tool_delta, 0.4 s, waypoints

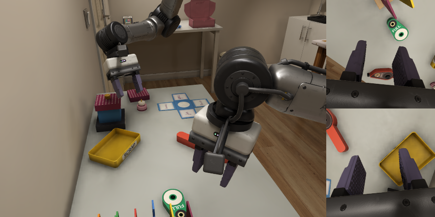R -112 303 658, 29 83 -48, -86 0 -51, 52. L 79 299 314, -15 99 2, -83 -14 54, 42. Base. Camera 519, -2 49 87, 100 3 0

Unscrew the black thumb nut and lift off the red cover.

R499455538514514494500 L411536511504494593500 B500500500
